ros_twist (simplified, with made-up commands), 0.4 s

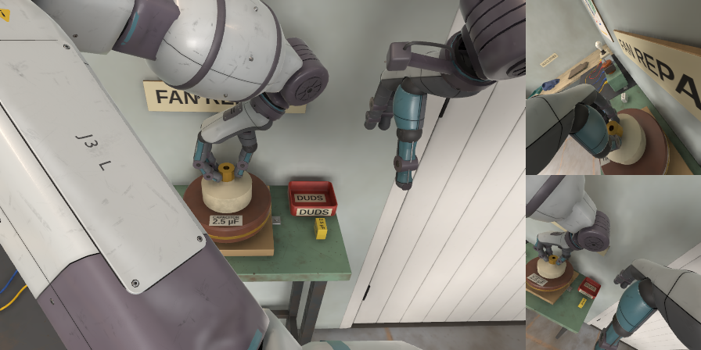R 505 58 1119, 0 0 -100, 100 0 0, 119, tips 21 -14 152, 30 130 154, 6 130 155. L 639 311 957, 1 1 -100, 7 -100 -1, 22, tips 21 -36 153, 33 -79 155, 8 -78 154. Base. Camera 75 273 1432, 75 -5 -65, -3 -100 4

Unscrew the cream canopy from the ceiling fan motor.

right_twist: {linear: {x: 0.000, y: 0.000, z: 0.000}, angular: {x: 0.00, y: 0.00, z: 0.00}}
right_gripper: {position: 0.119}
right_thumb: {thumb_x: 0.000, thumb_y: 0.000, thumb_z: 0.000}
right_index: {index_x: 0.000, index_y: 0.000, index_z: 0.000}
right_middle: {middle_x: 0.000, middle_y: 0.000, middle_z: 0.000}
left_twist: {linear: {x: -0.002, y: 0.001, z: -0.005}, angular: {x: -0.01, y: 0.00, z: -0.11}}
left_gripper: {position: 0.024}
left_thumb: {thumb_x: -0.018, thumb_y: 0.089, thumb_z: 0.034}
left_index: {index_x: 0.006, index_y: -0.046, index_z: 0.015}
left_middle: {middle_x: 0.001, middle_y: -0.038, middle_z: 0.016}
cmd_vel: {linear: {x: 0.000, y: 0.000}, angular: {z: 0.000}}
